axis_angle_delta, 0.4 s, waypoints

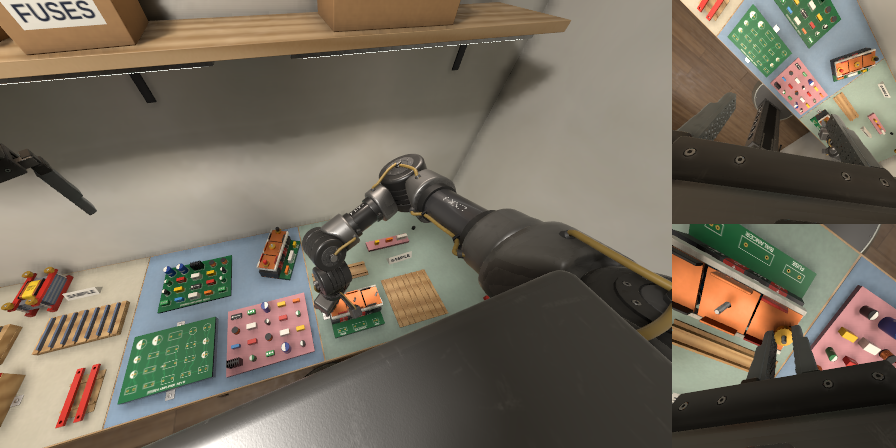R 339 -95 99, 0 0 -100, -59 80 0, 20. L 420 291 558, 0 0 -100, 50 -87 0, 110. Base. Head -20 52. Camera 120 -25 795, 58 -21 -79, -34 -94 0

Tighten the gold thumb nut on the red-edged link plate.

right position: 0.0 0.0 0.0; rotation: 0.00 0.00 -1.00 2.9; gripper: 3.5
left position: 0.0 0.0 0.0
base: 0.0 0.0 0.0
